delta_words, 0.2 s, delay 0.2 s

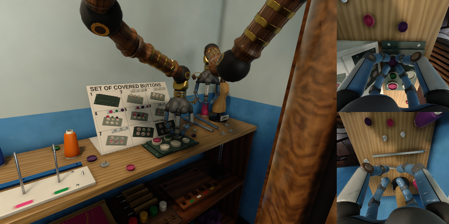R 234 233 1026, 0 100 0, 23 0 97, 36, tips 0 -28 179, 28 0 179, 0 28 179, -28 0 179. L 61 349 821, 0 100 0, 99 0 -11, 28, tips 0 23 179, 24 0 179, 0 -24 179, -24 0 179. Base. Camera 392, 1 29 96, 100 -4 0

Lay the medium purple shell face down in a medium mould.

R right 0 open 1t500500500i500500500m500500500r500500500 L down 3 near 1 close 15t500498499i497500498m500503498r502500499 B500500500
